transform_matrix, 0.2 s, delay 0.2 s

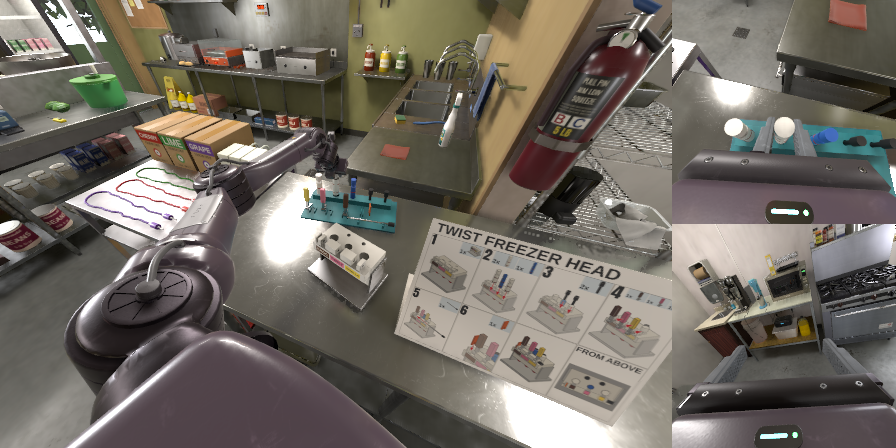R 110 -655 452, 49 -83 -26, -87 -43 -24, 110. L 715 560 135, 60 30 -74, 45 -89 0, 25. Base. Head 40 44. Camera 118 54 611, 55 47 -69, 65 -76 0
right matrix: -0.084 -0.869 0.488 0.110 -0.341 -0.435 -0.833 -0.655 0.936 -0.236 -0.260 0.452; gripper: 0.110
left matrix: 0.663 0.451 0.597 0.715 0.337 -0.892 0.300 0.560 0.668 0.003 -0.744 0.135; gripper: 0.025
base: 0.000 0.000 0.000
head: 0.702 0.765

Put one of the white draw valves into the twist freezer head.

right matrix: -0.085 -0.869 0.488 0.110 -0.342 -0.435 -0.833 -0.655 0.936 -0.238 -0.260 0.452
left matrix: 0.688 0.381 0.618 0.688 0.285 -0.925 0.252 0.528 0.667 0.002 -0.745 0.192; gripper: 0.000
head: 0.700 0.765
